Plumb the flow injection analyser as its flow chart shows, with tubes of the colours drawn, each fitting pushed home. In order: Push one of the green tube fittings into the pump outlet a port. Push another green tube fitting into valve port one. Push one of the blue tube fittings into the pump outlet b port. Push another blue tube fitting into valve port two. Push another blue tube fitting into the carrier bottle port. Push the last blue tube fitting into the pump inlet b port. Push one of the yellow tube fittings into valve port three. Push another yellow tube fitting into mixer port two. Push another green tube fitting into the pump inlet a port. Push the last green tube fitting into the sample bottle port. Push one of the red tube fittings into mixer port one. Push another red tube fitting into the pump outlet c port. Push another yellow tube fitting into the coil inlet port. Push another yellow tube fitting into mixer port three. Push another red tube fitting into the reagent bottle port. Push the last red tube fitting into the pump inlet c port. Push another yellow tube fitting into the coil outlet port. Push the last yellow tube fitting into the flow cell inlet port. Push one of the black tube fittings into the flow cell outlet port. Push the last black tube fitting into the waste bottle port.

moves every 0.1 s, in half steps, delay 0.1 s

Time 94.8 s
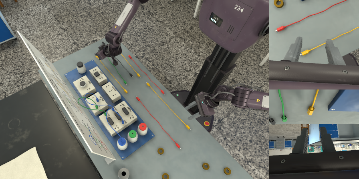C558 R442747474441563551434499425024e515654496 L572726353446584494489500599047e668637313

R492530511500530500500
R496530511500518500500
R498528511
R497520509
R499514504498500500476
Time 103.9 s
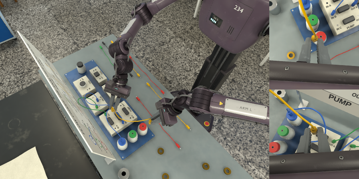C558 R479709351475578443408499539012e515662465 L524709335447584494488500599011e632646313

hold
R500498502
L500498502
R500498502
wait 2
B500499500
B500493500
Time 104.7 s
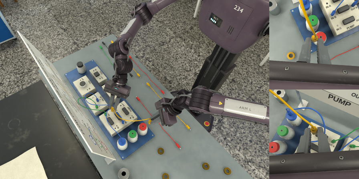C558 R478709351475578443408499539012e515662465 L524709335447584494488500599011e632646313

B500482499
B501469498
B501458497
R492500513 B501450497
B501446496
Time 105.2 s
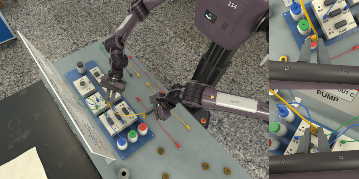C558 R473709358475578443408498539012e508662475 L518709342446584494488499599011e623646323

B501445496
R508496497500500500500 B501449497
B500456498
B500465498
B500477499
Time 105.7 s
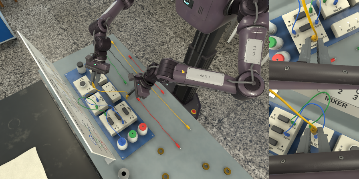C558 R453709384475578443408500540012e491662499 L498709368447585494489500599011e605646345

B501490499
hold
hold
hold
hold
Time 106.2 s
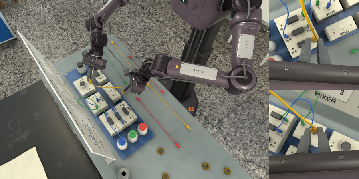C558 R448709390474578443409499541012e487662504 L493709373447584495490499599011e601646349

hold
hold
hold
hold
hold
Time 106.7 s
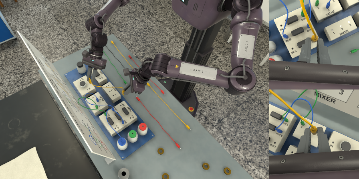C558 R447709391474578443409499541012e487662504 L493709374447584495490500599011e600646350

R495528495 L504500501
R488560490 L503502504
R484582486 L501504504
R481590485498500500500
R486586488
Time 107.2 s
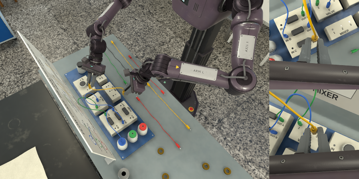C558 R445720388474578443409499541012e489664501 L493710374447584495490500599011e600647350

R491572491
R495554497
R500538502
R505520503
hold
